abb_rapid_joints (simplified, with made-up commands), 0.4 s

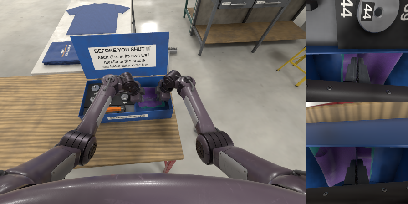R joints 33 -6 -5 52 -41 -70 -48, 610 -31 64, 14 29 -95, -98 -8 -17, 2. L joints 33 3 -14 56 -54 -62 -21, 603 66 64, 18 -26 -95, 98 9 17, 2. Torso joints 909. Base. Head 0 56. Camera 128 1 748, 55 0 -83, 0 -100 0
T_ROB_R: MoveAbsJ [32.6,-6.5,-5.4,52.3,-40.8,-70.0,-47.8], v10, fine, tool0;
T_ROB_R: g_MoveTo 2.2;
T_ROB_L: MoveAbsJ [32.5,2.6,-14.2,56.4,-54.4,-62.4,-20.6], v10, fine, tool0;
T_ROB_L: g_MoveTo 2.2;
Set_torso [909.1];
Set_base [0.0,0.0,0.0];
Set_head [-0.1,56.1];

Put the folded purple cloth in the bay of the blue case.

T_ROB_R: MoveAbsJ [32.3,-6.6,-5.0,52.3,-41.5,-70.6,-47.8], v20, fine, tool0;
T_ROB_R: g_MoveTo 0.1;
T_ROB_L: MoveAbsJ [32.1,2.4,-13.8,56.5,-55.1,-62.9,-20.3], v20, fine, tool0;
T_ROB_L: g_MoveTo 0.0;
Set_base [0.0,0.1,0.0];
